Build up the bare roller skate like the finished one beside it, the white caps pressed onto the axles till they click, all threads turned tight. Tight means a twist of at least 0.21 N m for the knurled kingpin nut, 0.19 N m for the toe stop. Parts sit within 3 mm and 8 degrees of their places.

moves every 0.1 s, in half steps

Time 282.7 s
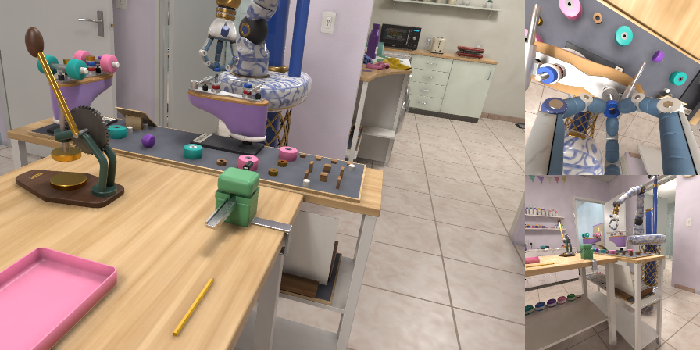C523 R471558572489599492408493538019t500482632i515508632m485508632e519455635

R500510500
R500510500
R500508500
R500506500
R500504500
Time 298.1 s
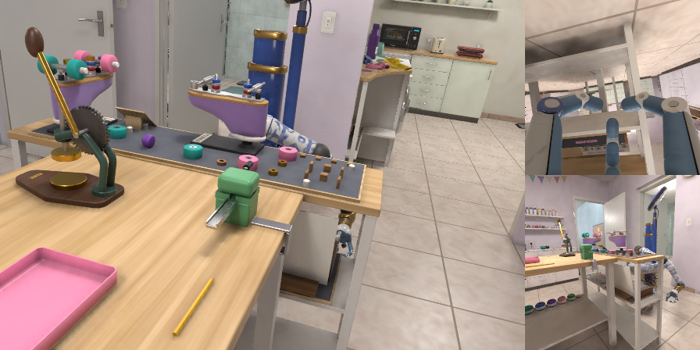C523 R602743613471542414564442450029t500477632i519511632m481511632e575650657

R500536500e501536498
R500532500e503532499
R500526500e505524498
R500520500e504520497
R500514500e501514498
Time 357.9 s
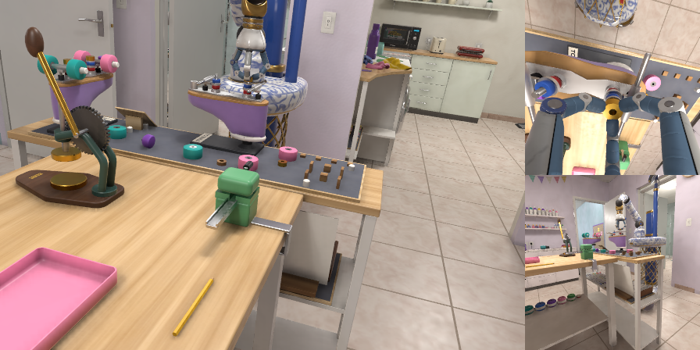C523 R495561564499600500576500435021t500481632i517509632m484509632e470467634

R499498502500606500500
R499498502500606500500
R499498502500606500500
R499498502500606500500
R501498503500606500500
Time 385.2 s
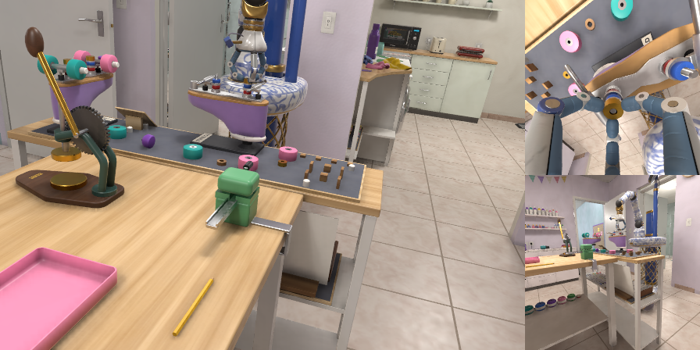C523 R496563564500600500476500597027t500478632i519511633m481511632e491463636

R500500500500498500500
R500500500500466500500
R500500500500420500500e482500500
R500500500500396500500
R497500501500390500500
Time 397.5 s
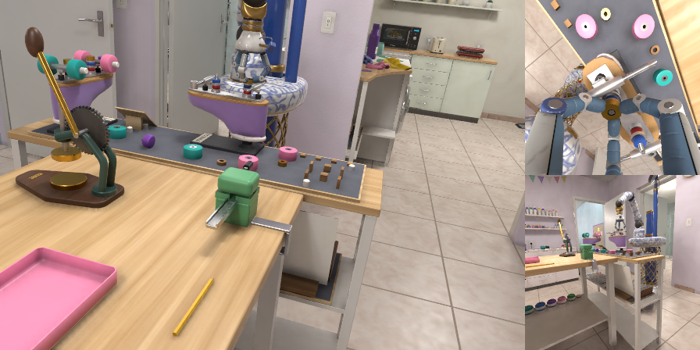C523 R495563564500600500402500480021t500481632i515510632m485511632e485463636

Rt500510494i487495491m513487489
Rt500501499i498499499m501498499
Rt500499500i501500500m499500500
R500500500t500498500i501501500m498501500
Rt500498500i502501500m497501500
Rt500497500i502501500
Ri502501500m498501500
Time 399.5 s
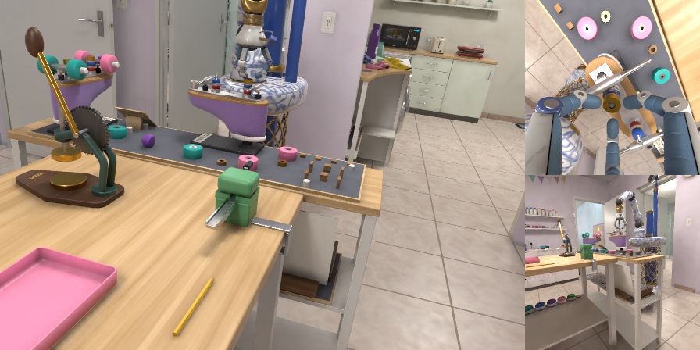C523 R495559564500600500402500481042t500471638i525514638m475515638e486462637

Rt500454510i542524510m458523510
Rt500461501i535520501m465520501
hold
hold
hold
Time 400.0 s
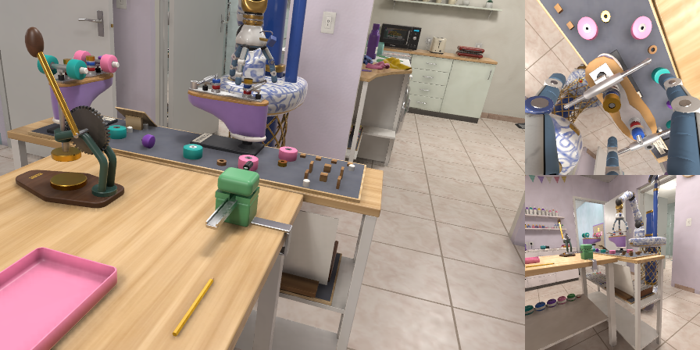C523 R495559564500600500402500481142t500419647i570540647m430540647e486462637

R482484500504490502500t500503500i498499500m501499500
R463468497506480505500t500511500i493496500m507496500
R447464493510468507500t500514500i489494500m510494500
R436468489513456509500i490494500m509495500
R425478484517448511500t500507500i490494500m509495500
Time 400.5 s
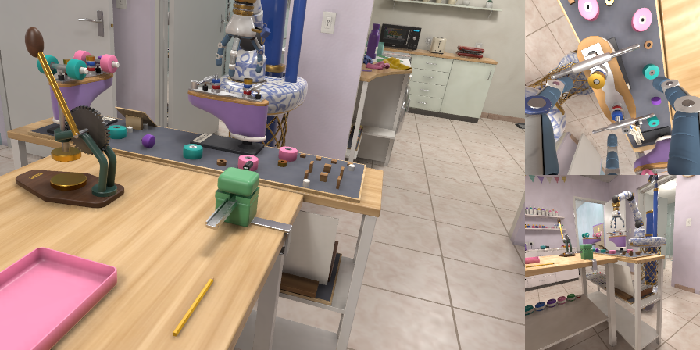C523 R484552563494600506409497458123t500432647i560535647m439535647e483464636

R422490482520444513500t500504500i490494500m509495500
R423502478522442514500t500504500i490494500m509495500
R426510477523442512500t500505500i490494500m509495500
R428518478525444508500t500507500i490494500m509495500
R431526478525444508500t500508500i496498500m509495500
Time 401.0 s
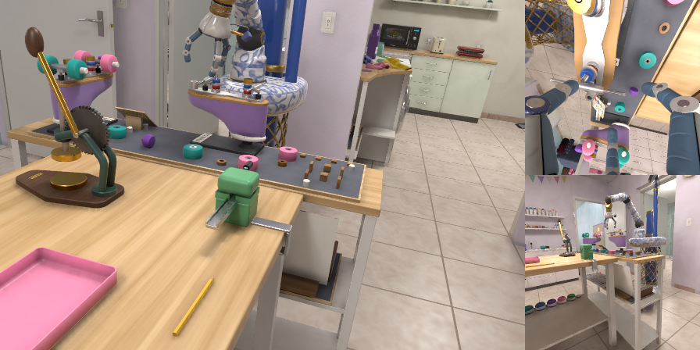C523 R463552557477595520445504417097t500439647i546527647m451528647e477472623

R434536479528444508500t500508500i496498500m503498500
R435542482530444507500t500508500i497498500m504498500
R435548487531446505500t500508500m503498500
R435550491532448503500t500503500i490494499m510494499
R435552496535448502500i499500500m501499500
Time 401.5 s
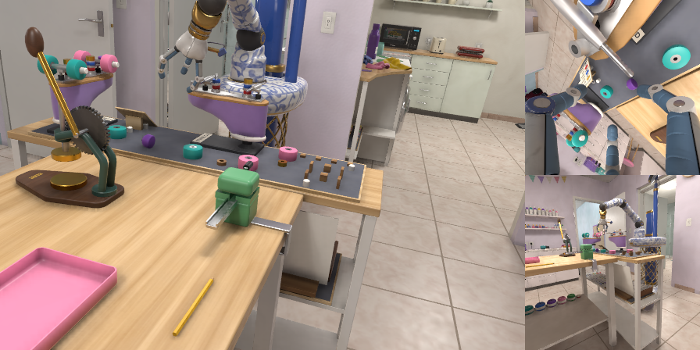C523 R443564553460587531493530405079t500451647i540523647m459524647e471485611

R435554500536448500500t500504499i496498499m504498499e474548471
R433558504538450500500t500502500i504502500m497502500
R431560507540452501500
R427566510541454499500
R424570512542456497500
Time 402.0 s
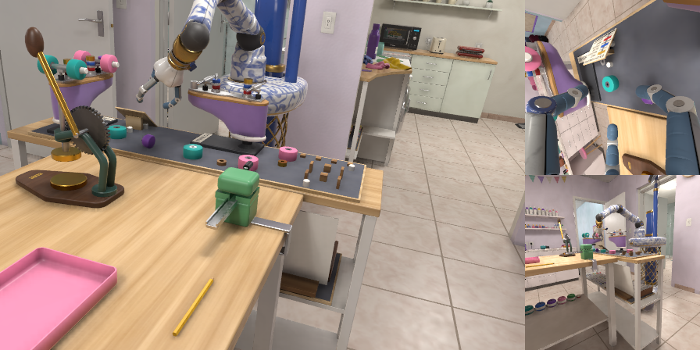C523 R423580555445573540534563430078t500452647i540523646m459524647e465500603

R426570516539462498500
R430566518535468498500
R441556519526476498500
R454544519516484499500
R470530514509490500500
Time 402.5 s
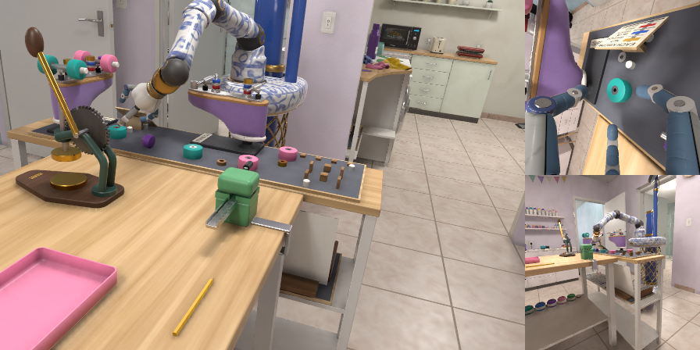C523 R405596559436562544550578463079t500452647i541523646m459524647e459514600

R481518510
R489510508
R494504503500500500500
R497502501
hold
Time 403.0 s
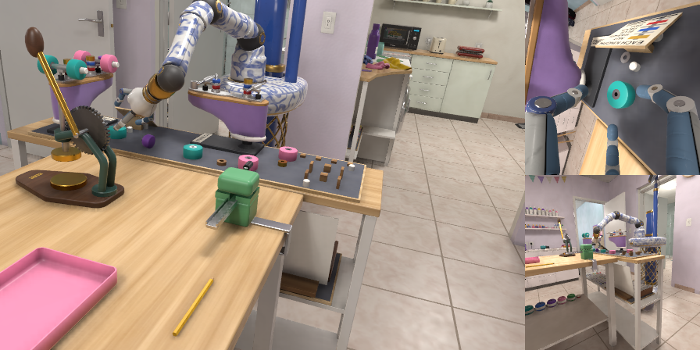C523 R402599561435562544551579465079t500452647i541523646m459524647e458515600

hold
hold
hold
R485514508
R470530518
R464536522
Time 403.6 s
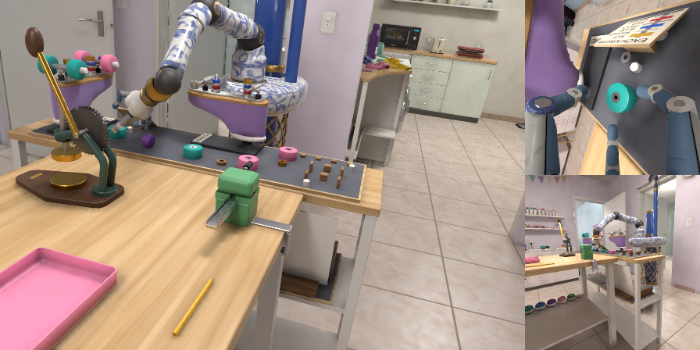C523 R399602563435562544551579465079t500452647i541523646m459524647e456517600

R467532521500498500500e474518507
R474524516
R484516510
R492508507
R495504504
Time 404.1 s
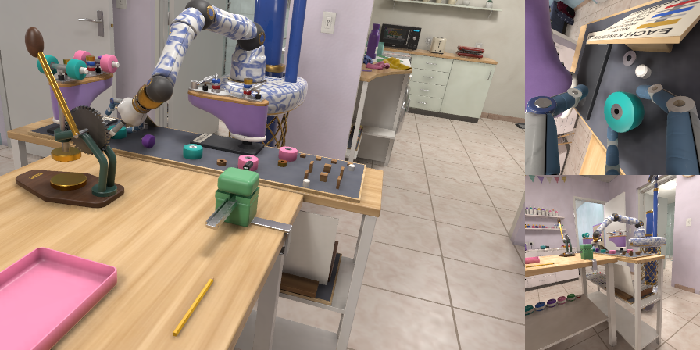C523 R393608567435562544551579465079t500452647i541523646m459524647e452520601

hold
hold
R500500500
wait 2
Rt500503500i498499500m502499500
Rt500509500i493496500m507496500
Rt500512500i490494500m510494500
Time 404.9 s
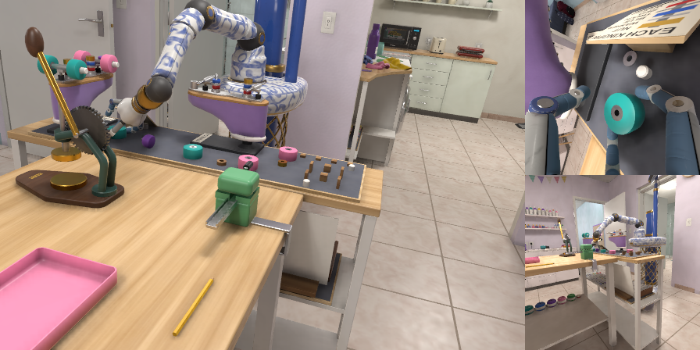C523 R393608567435562544551579465070t500457647i538522646m462522647e452520601

Rt500505499i493496499m507496499
Rt500520494i474485491m526485491
Rt500534484i457476475m543476475
Rt500542476i448472459m552471459
Rt500487505i497506502m503506502
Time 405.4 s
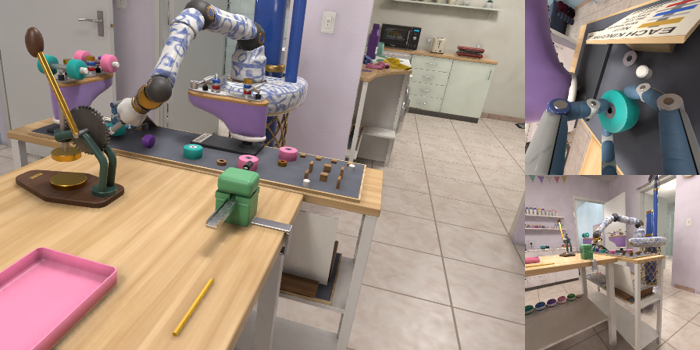C523 R393608567435562544551579465037t500488636i532508644m466508645e452520601

Rt500475510i498511503m504510502
Rt500469512i498512503m504512502
Rt500487504i497507501m506508500
Rt500499500i495504500m507503500
Rt500505498i494503499m508501499
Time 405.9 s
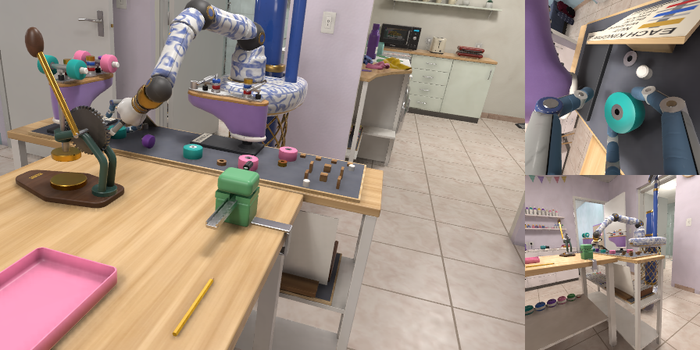C523 R393608567434562544551579465063t500462647i535520648m466521648e452520601

Rt500504499i493502499m508500499
R500498500i492501499m509499499
R502484501i491500498m510499498
R504466502497502501500m510498498
R511444506494504503500i490498498m511497497
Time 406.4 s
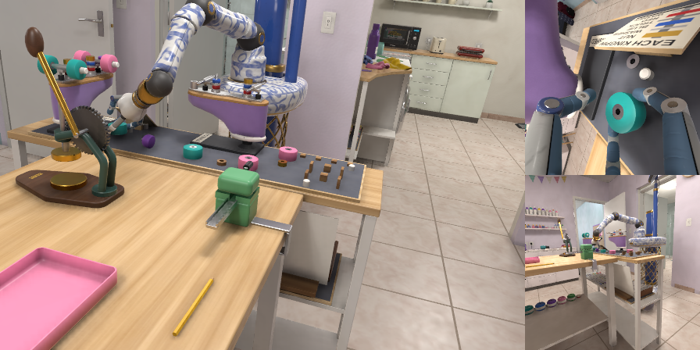C523 R393603567435562543550578464061t500465647i534522648m466521648e452517602

R520428510492508507500i489497498m511496497
R538416522486510509500i489496498m512495497
R554410539483510511500i488495497
R567416557479512514500i487495497m513496497
R573428567477514515500i486494497m513496497e540398557
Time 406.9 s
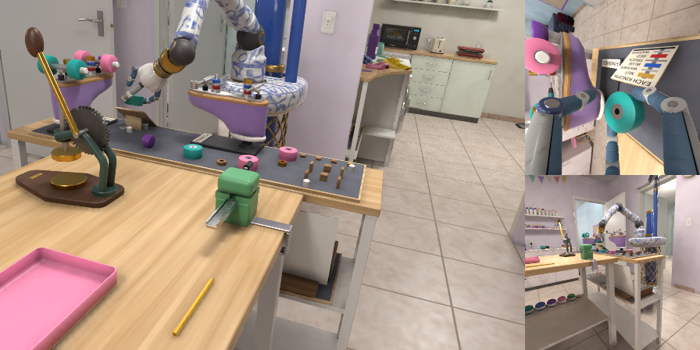C523 R407581578431562539538576447060t500465647i534520647m466519647e460491611

R578436572476514517500i486495496m514496496e544410559
R583442575476514517500i485495496m515496496e553420559
R591450572476512517500i484495496e558432557
R595458569476512517500m516496496
R598462567476514517500i483496496
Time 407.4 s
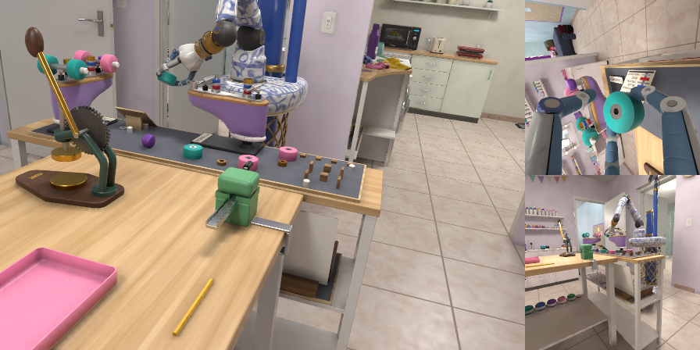C523 R431567597425558531520564426058t500465647i534518647m467518647e475469628

R604466560476512517500i482496496m517497496
R612472549474510516500
R617478540472510515500i481496495m518497495
R619482528470508514500i480496495
R622488516469506513500m519497495
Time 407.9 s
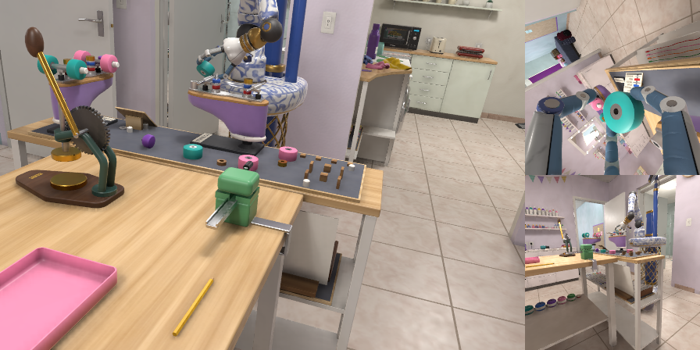C523 R462560608418554520506543410058t500465647i534518647m467517647e490461639

R624496499462502512500i479496495
R621502484456498511500m520497495
R613502473448492509500i478496494
R602500469442486504500m521497495
R583494471445482498500i477496494
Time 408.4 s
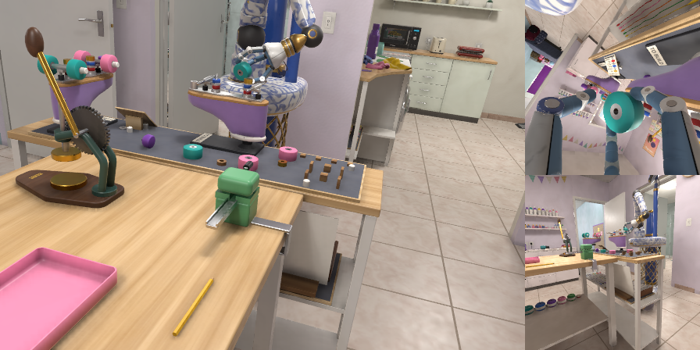C523 R492559602414550488512496401058t500465647i534518647m467517647e504464636

R566488473451482495500i476496494m522497495e521498511
R550484474459484492500i476496493m522497494
R539482477468486492500i475496493m523497494
R526484484479488493500m524497493
R517490489487492495500i474496493
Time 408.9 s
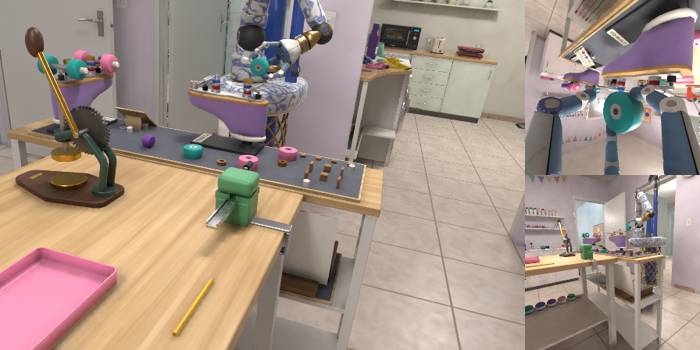C523 R504555595420547462523465409058t500465647i533517647m467517647e508462640

R508494493492494498500m525497493
R505496496496496500500i473496492
Rm526497492
hold
Ri472496491m527497492
hold
Ri471496491m528497491
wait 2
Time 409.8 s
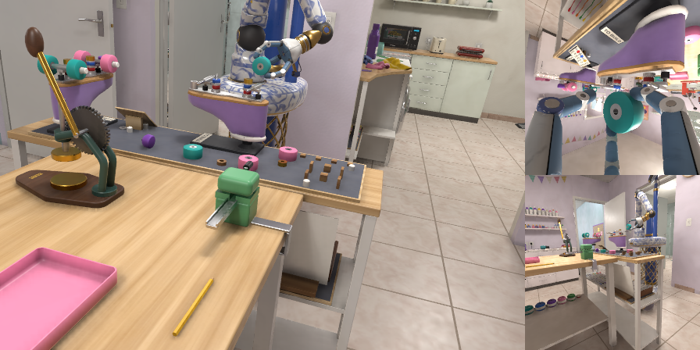C523 R505555594421546459525463411057t500465647i533517647m467518647e508462641

R509516496500502500500i470496490m529497490
R518534491501504498500i469496490
R522544489503504499500m530497490
R521544490i468496489
R516532490501502498500
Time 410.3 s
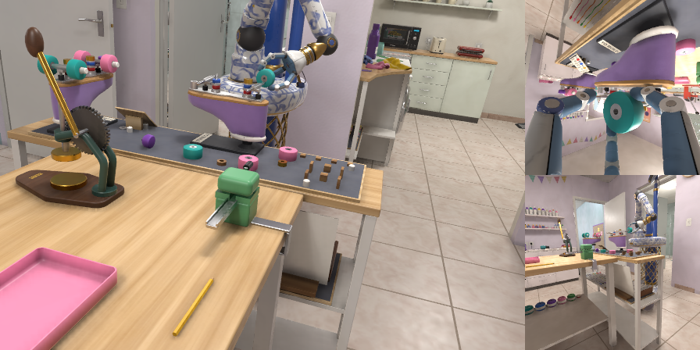C523 R510565592420547462522464409057t500465647i533518647m467518647e513469630

R510520489m531497489
R502508492i467496488
R499500493500500500500m532497489
Ri466496488
hold
Ri466496487m533497488
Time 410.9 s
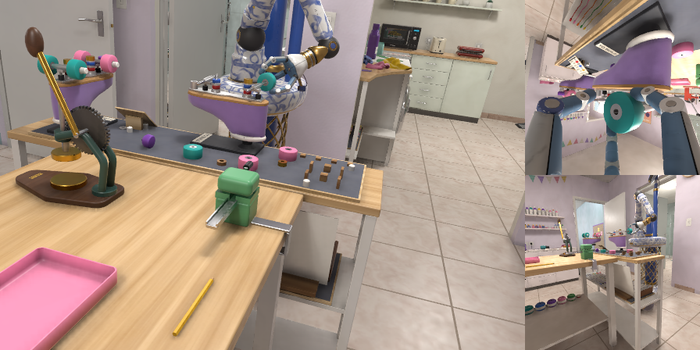C523 R510566590420547462521464409057t500465647i533518647m467518647e515471628

Ri465495487
Rm534497488
R498500499m534497487
R497500496i464495486
R498500495m535497487
R498500495i463495486
R497500496i463495485m535497486
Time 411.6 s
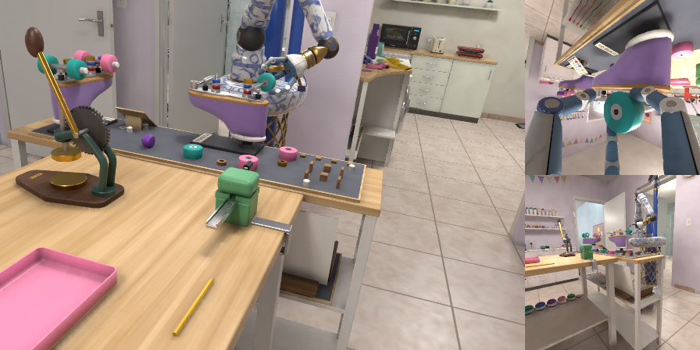C523 R510566589420547463521464409058t500465647i533518647m467518647e514471627

R497498496m536496486
R498498495i462495485
R498500495
R497500492i462495484m537496485
R496498491i461494484
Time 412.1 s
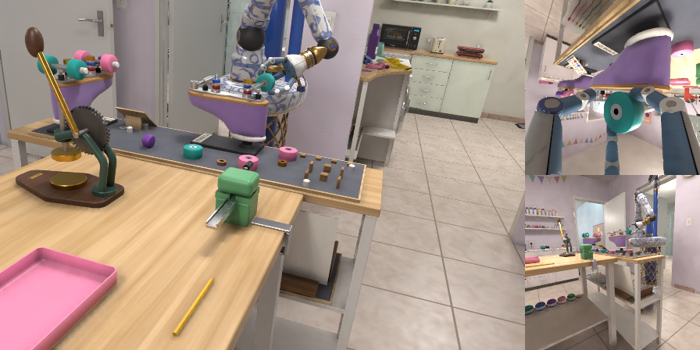C523 R509566587420547463521464409058t500465647i533518647m467518647e514471627

R496498491
R498500490i461494483m538496484
R498500490i460494483
R497498489
R496498491m539495484
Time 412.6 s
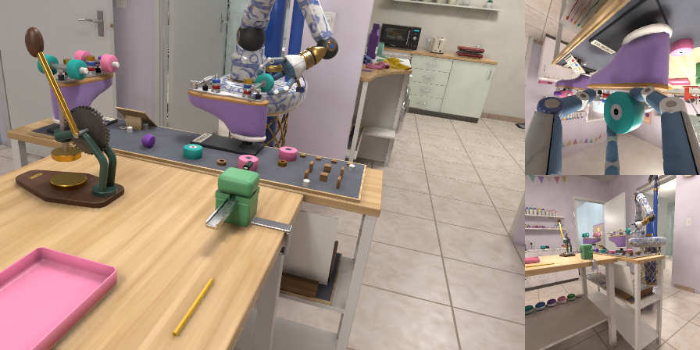C523 R508566584420547463521464409057t500465647i533518647m467518647e513471626

R496500491i459494482m539495483
R497500489
R497498489m540495483
R496498491
R496500491i458494482
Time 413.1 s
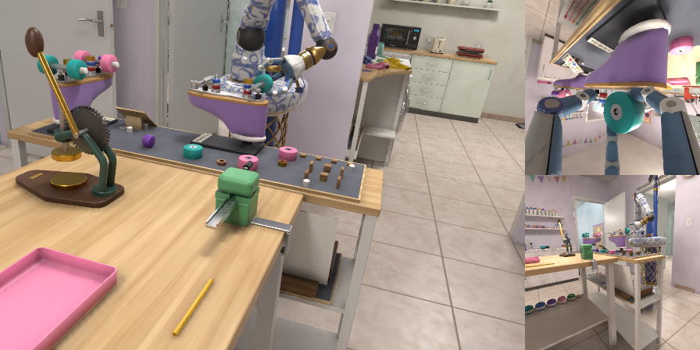C523 R507566582420547463521464409057t500465647i533518647m467518647e513472625

R497500489i458494481m541495482
R498498490
R498498490
R496500491
R497500492m542495482
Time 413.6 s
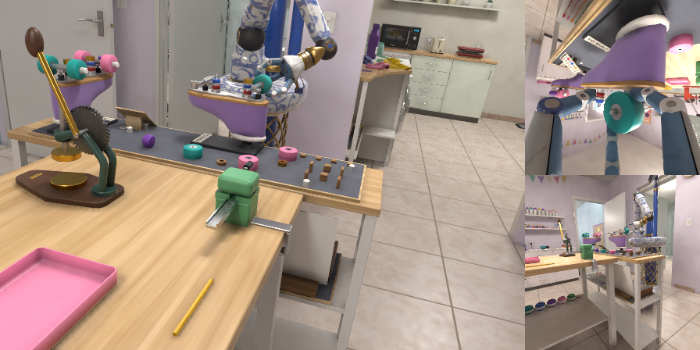C523 R507566579420547463521464409057t500465647i533518647m467518647e512472624

R498498495i457494481
R498498495m542495481
hold
R499500497m543494481
Ri457495481
R500500500m543495481
hold
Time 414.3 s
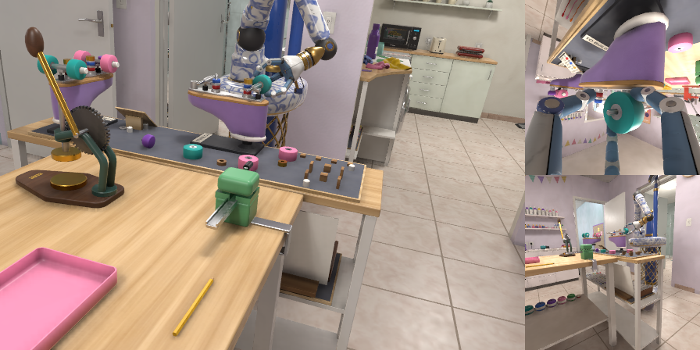C523 R506566578420547462521464409057t500465647i533518647m467518647e512472624

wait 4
Rt500499500i458496481m542496481
Rt500494500i462499484m538499484
Rt500490500i465502486m535501486
Ri466502486m534502486
Rt500495500i467503487m533503487
Ri468502487m532503487
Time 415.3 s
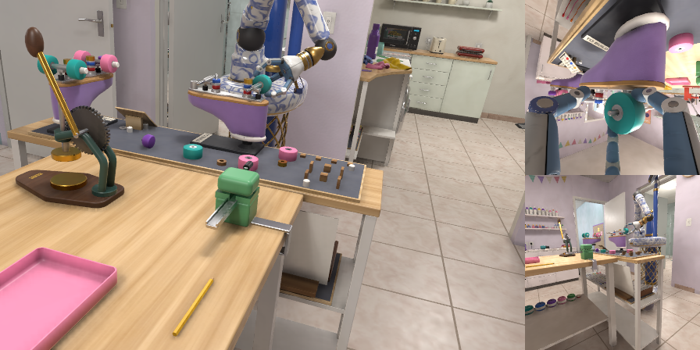C523 R506566578420548463521464409066t500455647i533521646m467520646e512472624

Ri469502488m531503488
Ri470502489m530503489
Ri471503490m528503490
Ri471503491m527503490
Ri472503492m526503491
Ri473503492m525503492
Ri474503493
Ri475504493m524504493
Ri476504494m523504494
Ri477504494m522504494
Ri478504495m521505495
Ri479504495m520505495
Ri480505496m519505496
Ri481505496m517505496
Ri482505497
Ri483505497m515505497
Ri484505497m514505497
Ri485505498m513505498
Ri486505498m512504498
Ri487505498m511504498
R500498496i488505498m510504498
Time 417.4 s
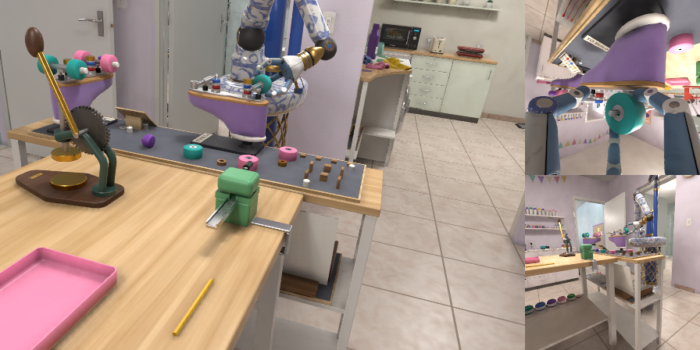C523 R506566578420548463521464409068t500455647i534522646m466524646e512472624

Ri489505498m509504498
Ri490505498m508503499
Ri492505498m508503499
Ri493505499m507503499
Ri494505499m506503499
Ri494504499m505502499
Ri495504499m504502500
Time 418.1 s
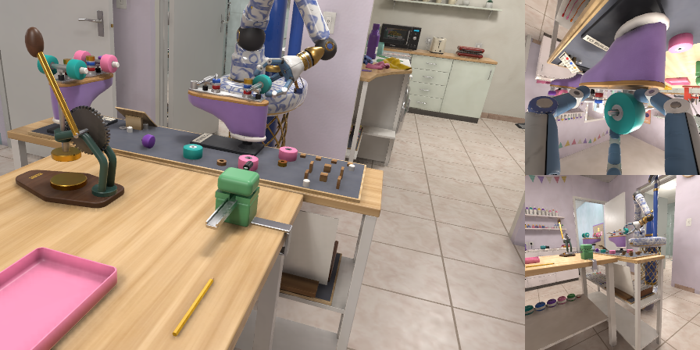C523 R506566578420547463521464409070t500455647i534524646m466525646e512472624

Ri496504500
Rm503501500
Ri497503500m502501500
R506496501
R517488506i498502499m501500500
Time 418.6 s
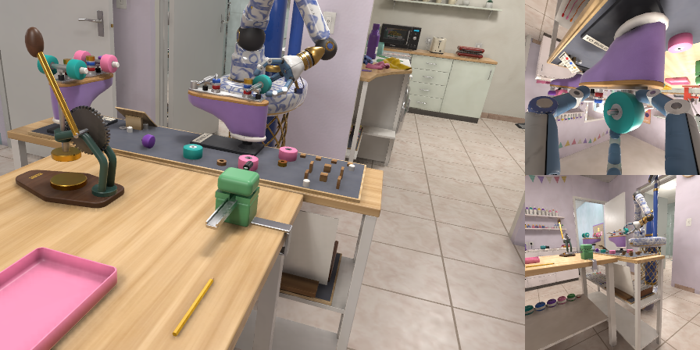C523 R507566578420547463521464409072t500455647i534527647m465526647e512472624

R528480515i500499500m500500499
R537472519i503496500m497497500
R530466516i505495500m495497500
R518462509i505496500
R507470504
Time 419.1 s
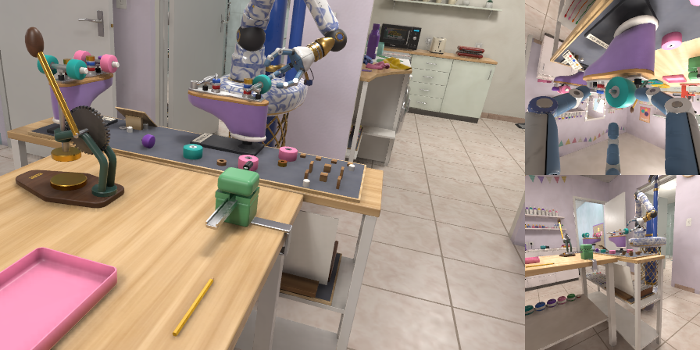C523 R514558581421547462521464409072t500455647i537523646m462523646e514469629

R502486501
Rm499500500
hold
Rt500502500i499499500m501499500
Rt500524500i483490500m517490500
Rt500527500
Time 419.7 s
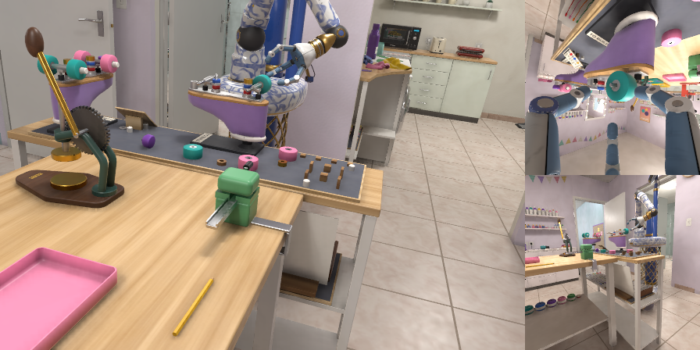C523 R515556582420547462521464409066t500460647i536521646m464521647e513469630

Rt500537490
Rt500541475i493496500
Rt500538470
Rt500530472
Rt500519478
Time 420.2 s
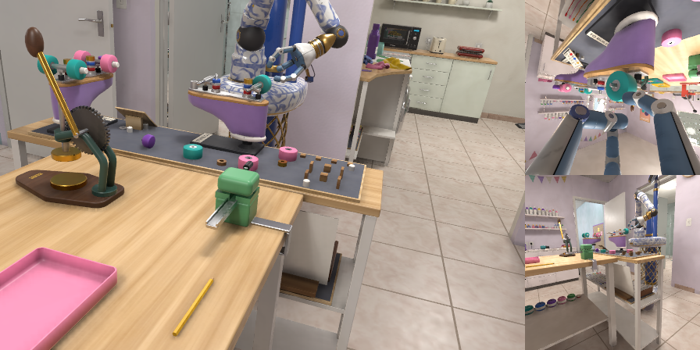C523 R515556582420547462521464409029t500518618i522512647m478513646e513469630

hold
Rt500504490
hold
hold
R489480503506500501500t500500498
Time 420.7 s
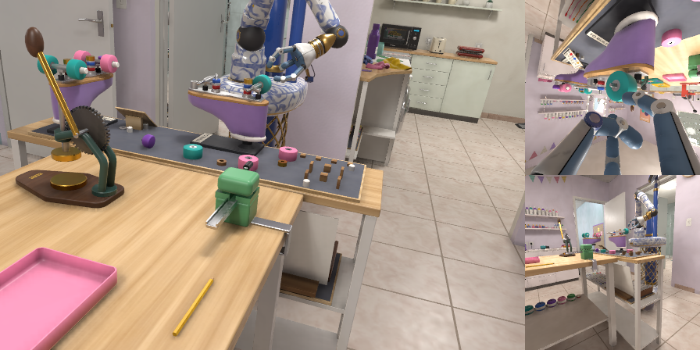C523 R514556582420547463521465409036t500528602i521512647m478513646e513469630

R476458508510502503500
R453448505518504505500
R431450498526504507500
R406464490535506507500t500500501
R389480483544508507500
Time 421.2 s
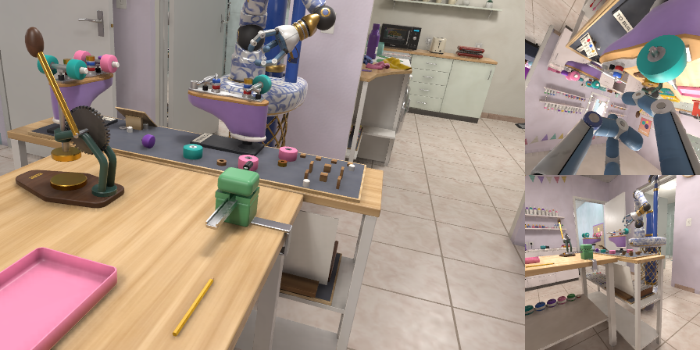C523 R495544581416551479518489402036t500528602i521512647m478513646e504462639

R383494478547508504500
R382500475548508502500
R382504475550508499500
R380508474550506494500
R381514472548506489500
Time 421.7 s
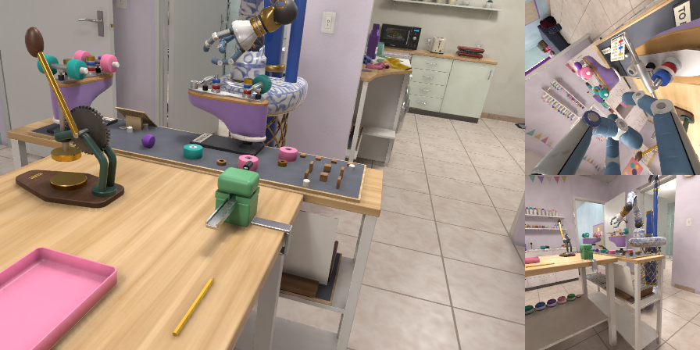C523 R462545576417555511511536407036t500528602i521512647m478513646e493464633

R384522472548504486500e444534446
R389538472547502484500e439546439
R394552474544504480500
R405568475541502478500
R414580476537500476500
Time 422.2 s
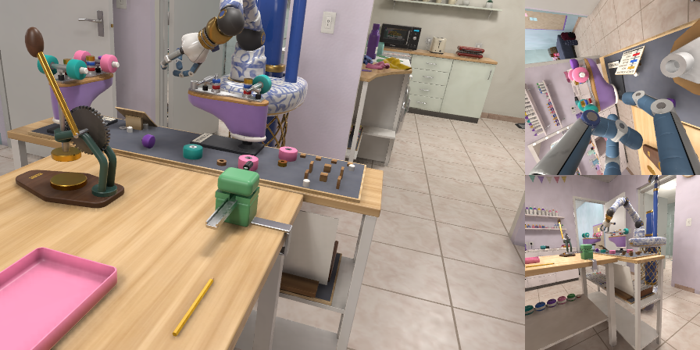C523 R434559569429559540518569430036t500528602i521512647m478513646e477479616

R422590480533500476500
R429598486528500476500
R437604492523500478500
R442604499520500479500
R450598506516498481500
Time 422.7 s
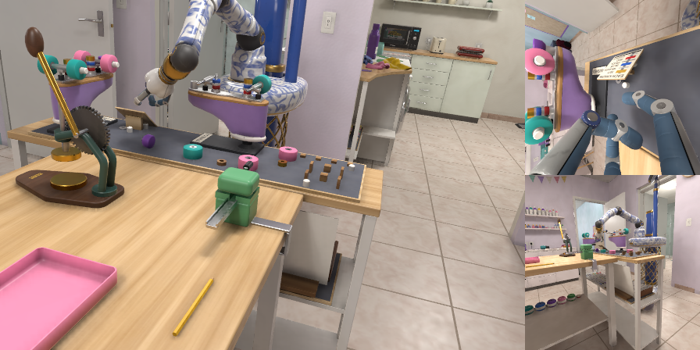C523 R415586568444561556534579448036t500528602i521512647m478513646e463504602

R458590512512498486500e463574485
R467572517507498490500
R472554519506498492500
R482534518503498495500
R486520513
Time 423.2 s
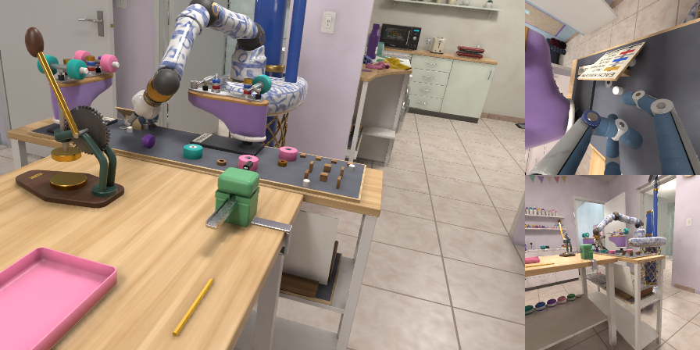C523 R407602572448561560541579454036t500528602i521512647m478513646e455518600

R493510510
R497506505
hold
hold
hold
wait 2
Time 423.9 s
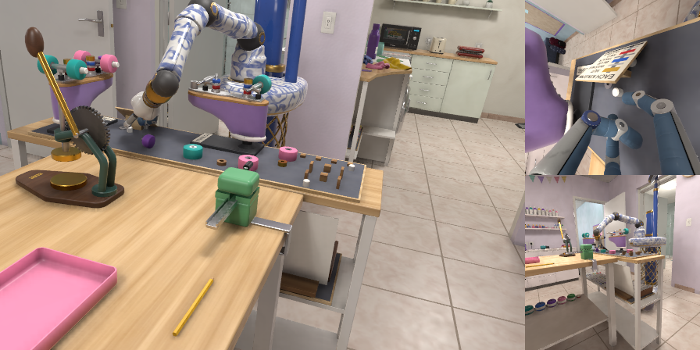C523 R406603573448562559541579454036t500528602i521512647m478513646e454518601

R489514512
R478528525
R475530530
R479526527
R484520519
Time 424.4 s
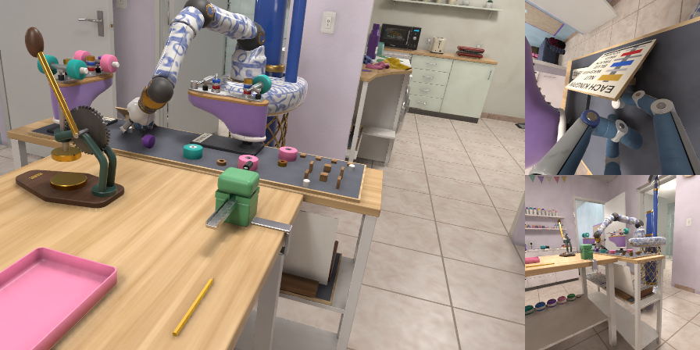C523 R401610580448562559541579454036t500528602i521512647m478513646e451519602

R489512512
R494506508
R495504504
hold
hold
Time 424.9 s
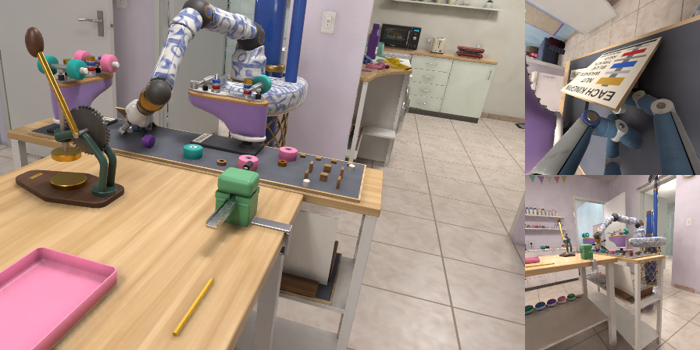C523 R400612581448562559541579454036t500528602i521512647m478512646e450520603

hold
hold
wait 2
Ri495497501m505497501
hold
hold
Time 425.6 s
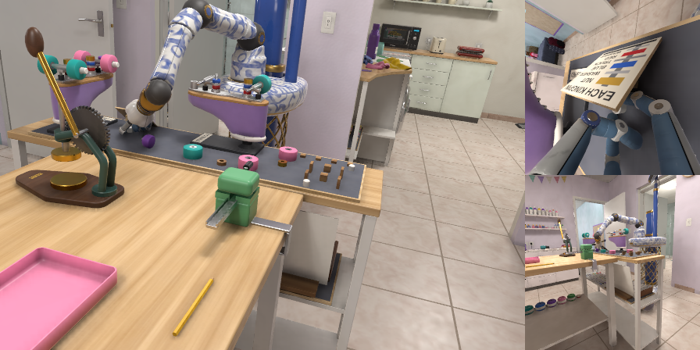C523 R400612581448562559541579454032t500528602i519511648m481511647e450520603

Ri494496499m506497500
Ri494497499m506497499
hold
Ri494498498m506497498
Ri492497497m508497498
